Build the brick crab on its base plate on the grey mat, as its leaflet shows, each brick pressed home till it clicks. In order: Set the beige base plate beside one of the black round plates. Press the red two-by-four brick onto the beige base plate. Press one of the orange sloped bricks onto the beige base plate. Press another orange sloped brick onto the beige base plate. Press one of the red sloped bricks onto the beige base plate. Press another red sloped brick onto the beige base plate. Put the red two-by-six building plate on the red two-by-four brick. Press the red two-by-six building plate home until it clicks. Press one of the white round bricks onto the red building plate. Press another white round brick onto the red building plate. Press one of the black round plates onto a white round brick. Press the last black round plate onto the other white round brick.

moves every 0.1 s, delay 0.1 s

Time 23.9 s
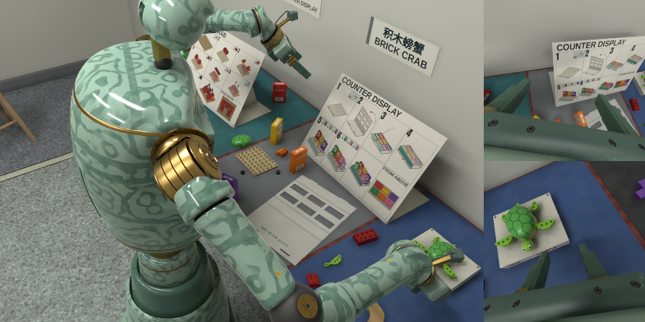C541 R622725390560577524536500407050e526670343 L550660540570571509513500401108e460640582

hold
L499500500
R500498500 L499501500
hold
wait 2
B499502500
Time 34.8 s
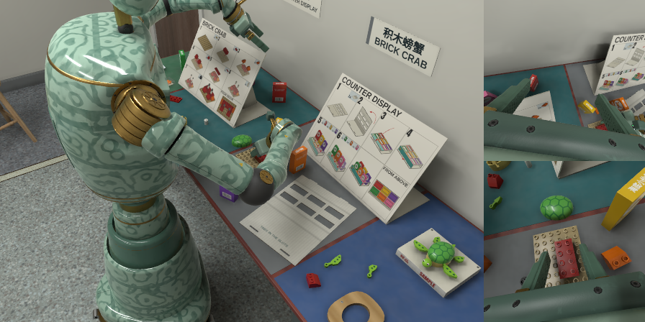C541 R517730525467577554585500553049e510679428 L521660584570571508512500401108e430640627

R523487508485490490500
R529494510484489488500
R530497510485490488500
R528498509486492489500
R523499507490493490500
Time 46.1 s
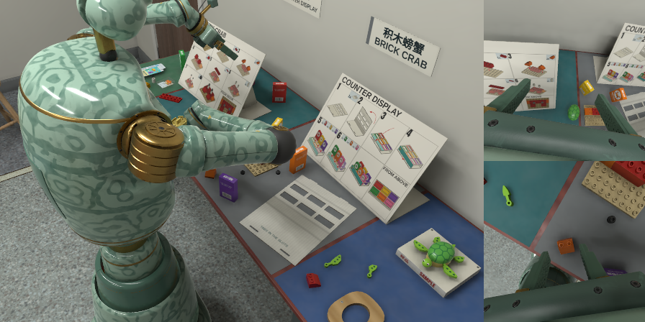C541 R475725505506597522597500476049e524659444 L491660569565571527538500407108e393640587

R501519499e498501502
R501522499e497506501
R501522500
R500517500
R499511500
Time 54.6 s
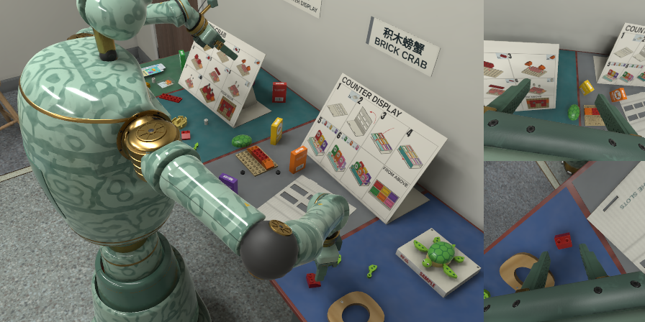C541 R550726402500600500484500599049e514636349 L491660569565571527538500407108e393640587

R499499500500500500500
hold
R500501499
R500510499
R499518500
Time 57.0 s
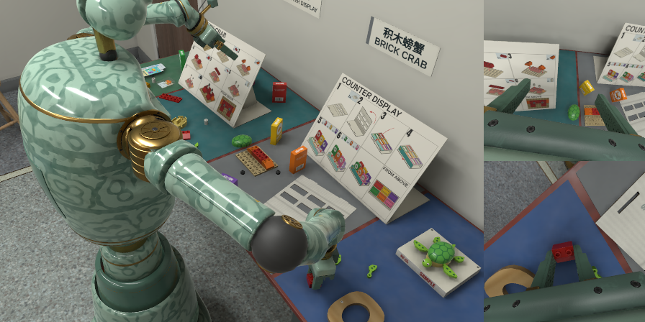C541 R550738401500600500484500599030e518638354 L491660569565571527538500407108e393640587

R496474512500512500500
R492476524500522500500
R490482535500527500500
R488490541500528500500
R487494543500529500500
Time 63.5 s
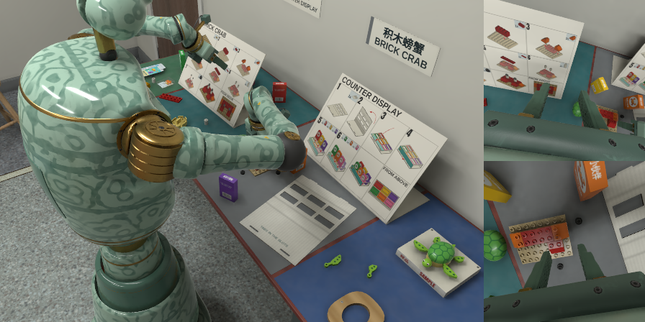C541 R520720509511599508556501417044e530656434 L482674568553574542562500422049e394644586

R527455468507497489500 L469545493496473504500
R527456467508497489500 L469545492496473503500
R527456467508497488500 L469546492496473503500
R528456467507497488500 L469546492496474503500
R528455467507497489500 L469545491495474502500
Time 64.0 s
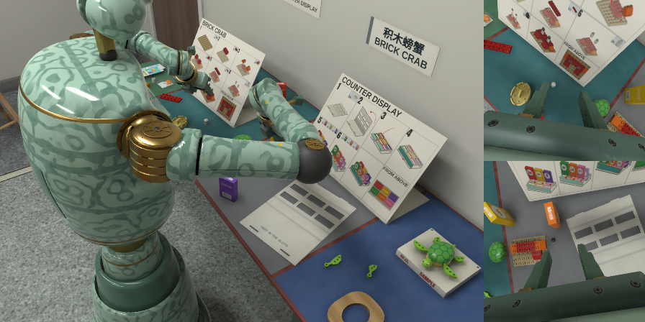C541 R535695491531592525560501420044e538642408 L466699564523580555592499461049e401653584

R527455467508497489500 L470543491495474501500
R526456467508497489500 L473539491496476500500
R525457469508497490500 L478531492497481500500
R523460472508497490500 L484522495497487500500
R519468478506498492500 L491513497498492500500
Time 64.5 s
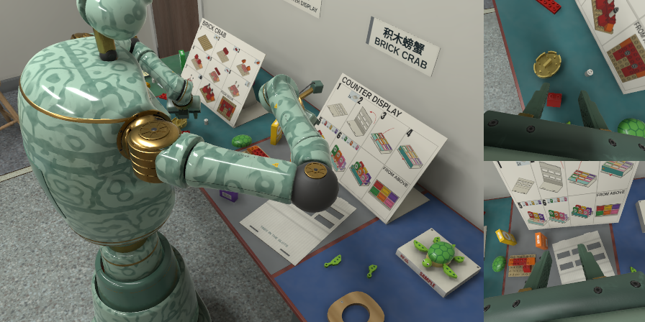C541 R550671474547579540565500424044e534633380 L451721559498585553600500505049e403661581

R514477484504499495500 L496505499
R508486491503499497500
R503494496
hold
hold
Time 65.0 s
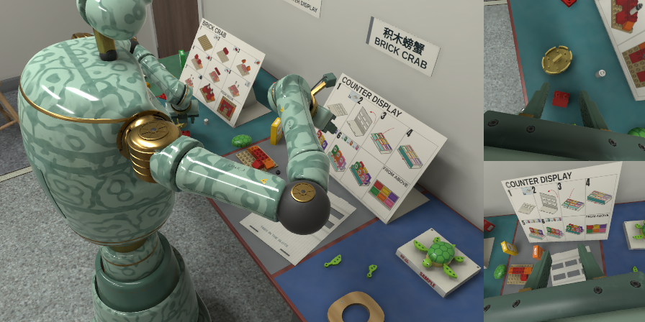C541 R557660466552571548567500426044e529632368 L448725558494586551599500512049e402663581

hold
hold
L500509496
L501518493
L501522494
L500523496
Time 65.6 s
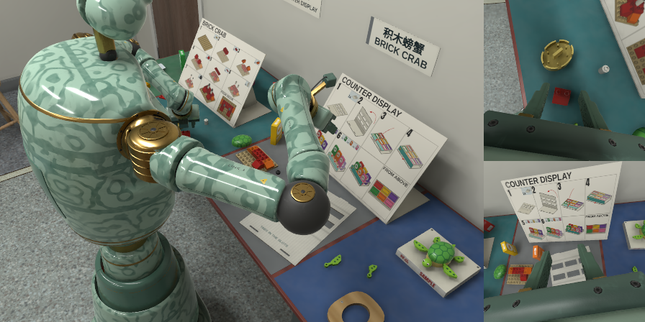C541 R557660466552571547567500426044e529632368 L449730556494586551599500512049e403665580

L499518498
L500511499
L500505500
hold
hold
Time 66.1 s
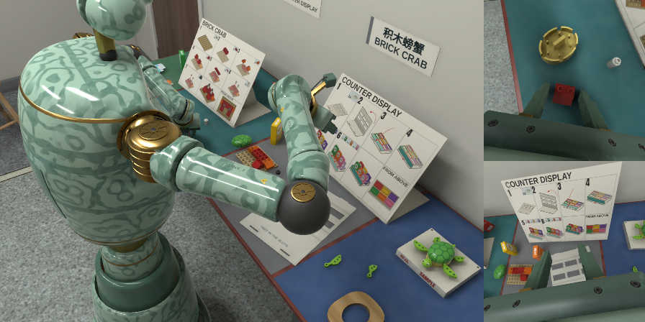C541 R557660466552571547567500426044e529632368 L449737556494586551599500512049e403670577

hold
L500500500500500500460
L500500500500500500460
L500500499500500500462
hold
L499493500
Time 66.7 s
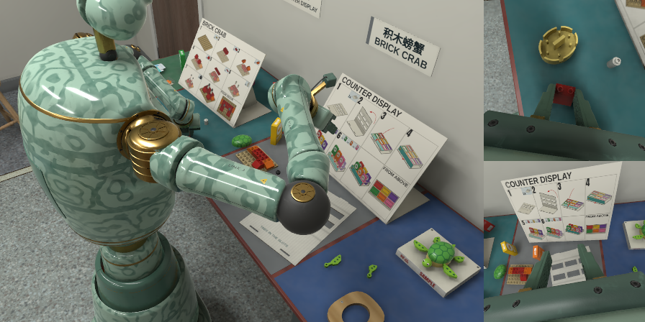C541 R557660466552571547567500426044e529632368 L449737555494586551599500512030e403670577

L499482500500501500500
L509474496500507500500
L525471488500517501500
L540476481500524501500
L550485476500528500500
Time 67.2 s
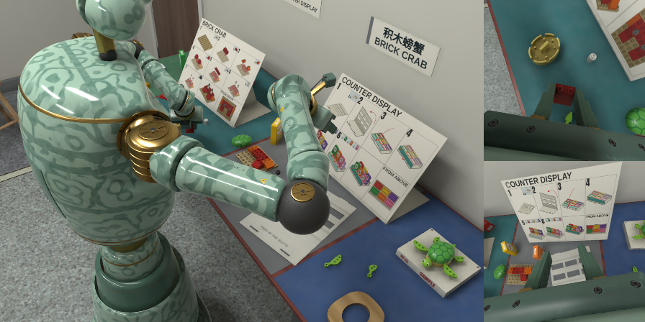C541 R557660466552571547567500426044e529632368 L454727553500586551600500499030e406666579

L555492473500529500500
L556497472500529500500
L556499471499529499500
L556500471499529499500
L553502472499528499500
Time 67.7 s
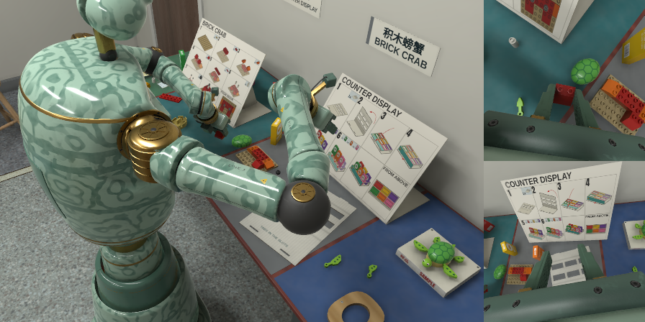C541 R557660466552571547567500426044e529632368 L486723538528586543583501444030e424669572

L548504474499526499500
L538506480499522499500
L525509487499516499500
L513509493499509499500
L504505497500504499500
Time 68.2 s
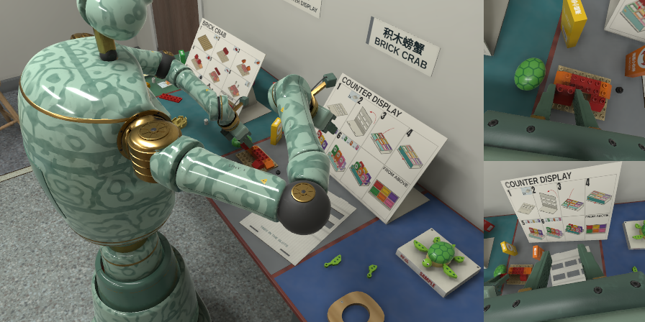C541 R557660466552571547567500426044e529632368 L507726527543586528555500416030e435670566

hold
hold
hold
L498504497499500500500
L497508494499500499500
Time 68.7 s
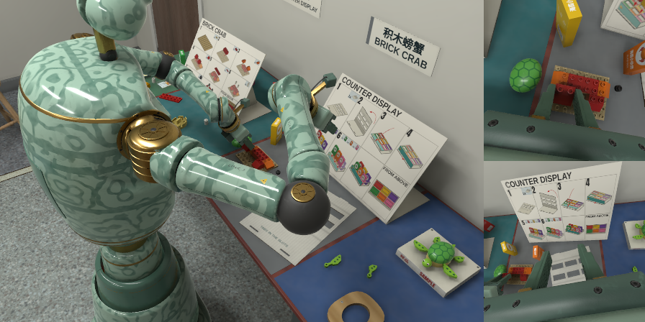C541 R557660466552571547567500426044e529632368 L508727527544586527553500415030e435670565

L498511495
L499512498
L500511500500501500500
L501509501
L501506501
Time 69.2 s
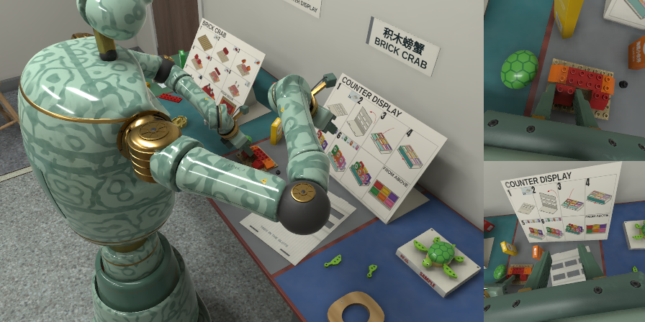C541 R557660466552571547567500426044e529632368 L507733525545585526552499415030e434673564

L500504500
L500502500
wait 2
L500501500
L501501500
hold
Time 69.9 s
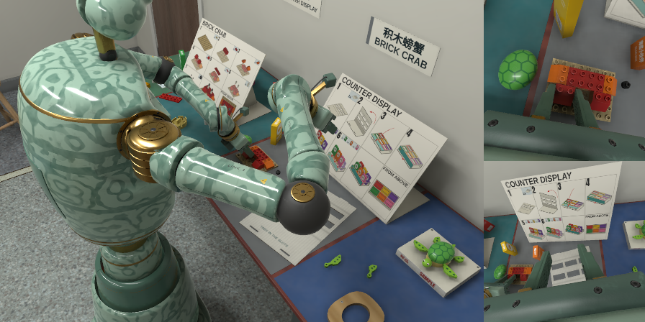C541 R557660466552571548567500426044e529632368 L507734525545585527552499415030e434674563

L500501500
L500504500
L499508500
L499508500
hold
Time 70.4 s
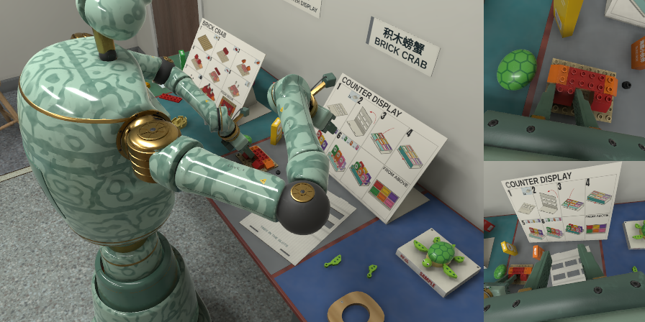C541 R557660466552571548567500426044e529632368 L508735525545585527552499415030e434674563

L499504500
L499501500
hold
hold
hold
L500500500499499501514
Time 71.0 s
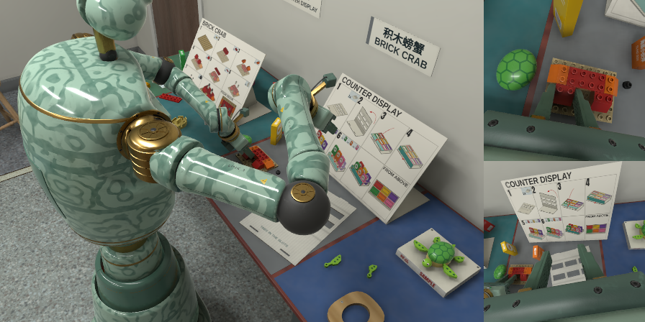C541 R557660466552571548567500426044e529632368 L508735525545585527552499415030e434674563

hold
hold
hold
L499493500
L499481500
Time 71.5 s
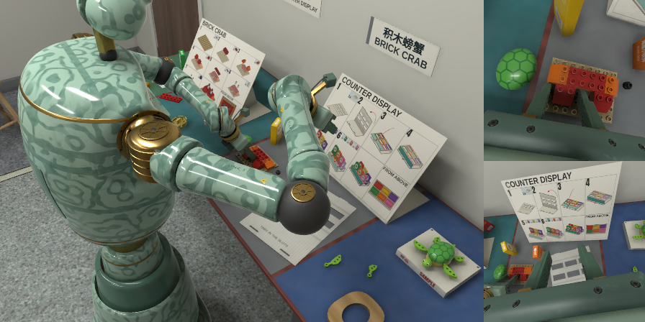C541 R557660466552571548567500426044e529632368 L508735525544586526553499415044e435674563

L492475510500498499500
L478478527501495499500
L467485541501493499500
L462491548501492498500
L459496551502491499500
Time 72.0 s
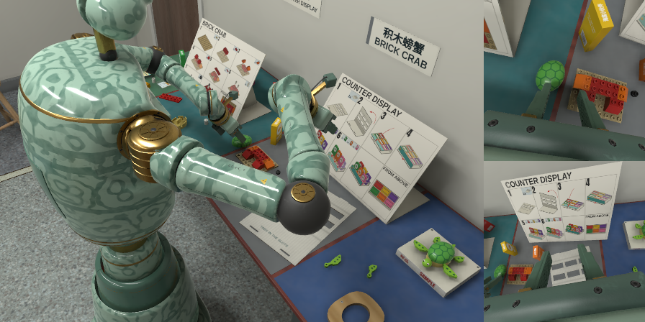C541 R557660466552571548567500426044e529632368 L497725538544584531559498419044e425669572

L458499552502491499500
L459500552502491499500
L459499551502491499500
L458499551502491499500
L458499551502491499500
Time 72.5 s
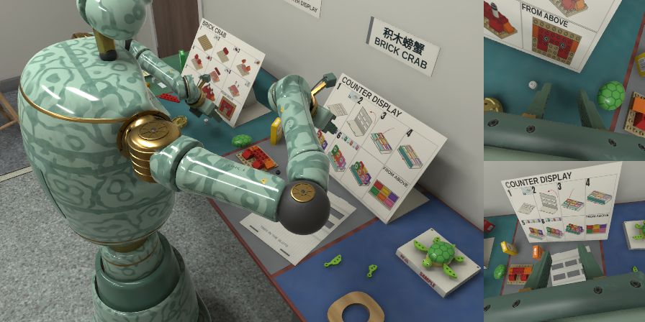C541 R557660466552571548567500426044e529632368 L477724563540583539571499429044e397660582

L459499551502491499500
L459499551502491499500
L458499551502491499500
L458499551502491499500
L458499551502491499500
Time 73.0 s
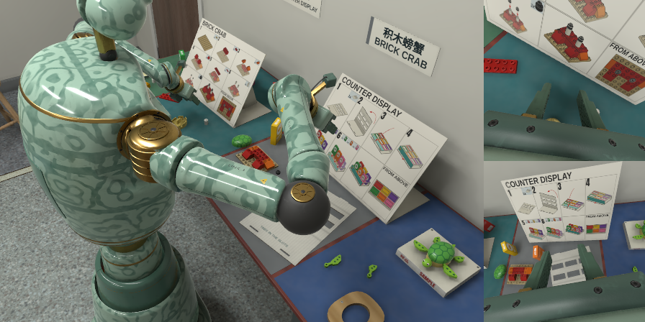C541 R557660466552571548567500426044e529632368 L451724594534580549583500444044e372647582

L458499551502491499500
L460499548502492499500
L464500544502492499500
L471502535501494499500
L480504524501496500500
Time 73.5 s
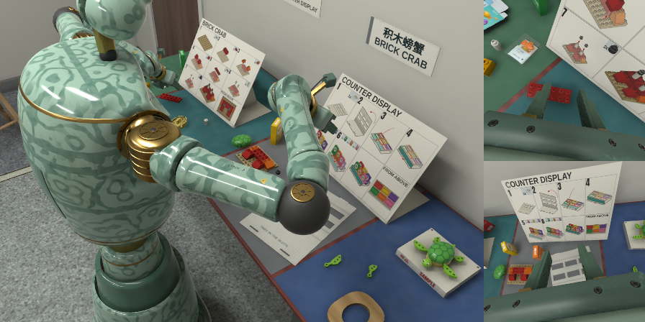C541 R557660466552571548567500426044e529632368 L430725620527578556590500457044e359637578

L488504514501497500500
L495502505
hold
hold
hold
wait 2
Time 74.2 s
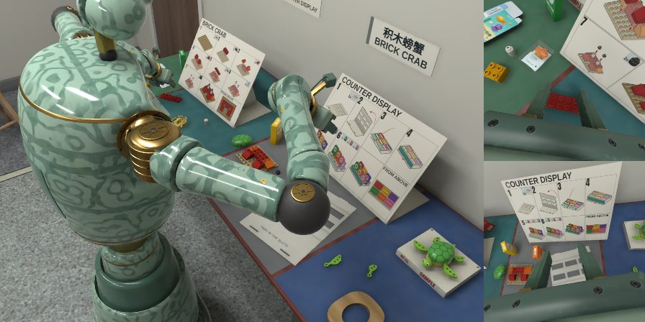C541 R557660466552571547567500426044e529632368 L426726625525578558592500460044e358636577

hold
L502506498500500500540
L503513495500500500540
L503518495500501501540
L502520495500501501540
L501519497500501500540
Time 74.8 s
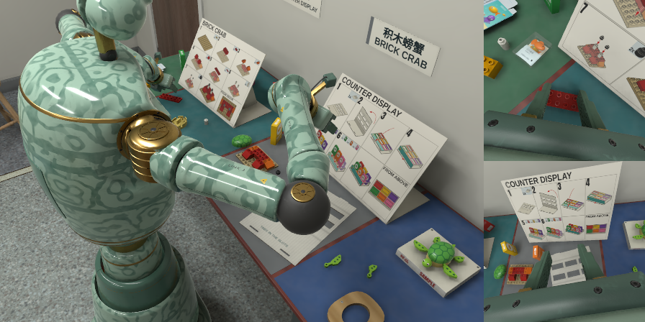C541 R557660466552571547567500426044e529632368 L427732623525578557591500459044e361639578

L501515499500501500540
L500510499500501500540
L500506499500500500526
L500504500500500500500
hold
